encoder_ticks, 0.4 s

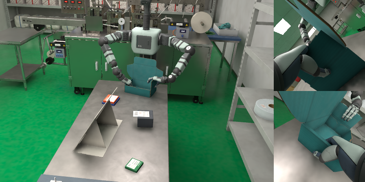R joints 93 25 40 94 11 -27 -97, 375 -65 820, -33 -1 -94, 2 100 -2, 3, tips 17 33 102, 18 49 104, 4 48 103, -10 48 100. L joints 87 55 50 91 -1 -55 -128, 407 159 894, -7 -54 -84, 14 83 -54, 55, tips 13 -5 104, 18 -73 106, 3 -73 105, -11 -73 102. Torso joints 786. Base. Camera 2410 544 1814, -87 -23 -44, -27 96 3
3109,2329,2506,3116,2173,1739,947,3,17,33,102,18,49,104,4,48,103,-10,48,100,3033,2672,2620,3081,2040,1422,589,55,13,-5,104,18,-73,106,3,-73,105,-11,-73,102,786,0,0,2048

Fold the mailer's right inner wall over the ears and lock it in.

3097,2325,2500,3109,2174,1747,942,1,18,61,86,17,32,96,4,43,100,-10,48,100,3133,2734,2607,3126,2081,1370,630,53,13,-7,104,18,-72,106,3,-73,106,-11,-73,102,785,0,0,2048
